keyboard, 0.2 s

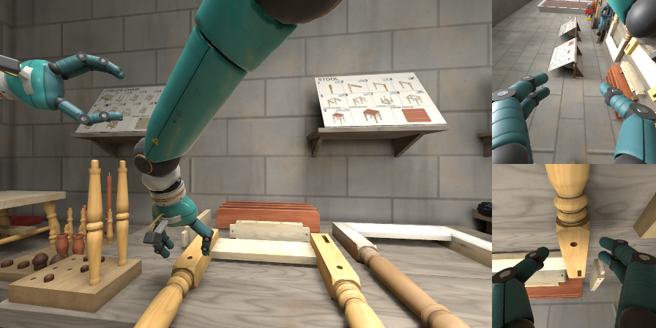R -137 194 415, 5 89 45, -99 0 11, 73, tips 0 -46 145, 12 44 147, -12 45 147. L -276 -147 378, 94 0 35, 0 100 0, 74, tips 0 46 146, 12 -45 147, -12 -44 147. Base. Head 8 0. Camera 961, 0 0 100, 100 0 0

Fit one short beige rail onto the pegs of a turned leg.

R> a1 r24 s8
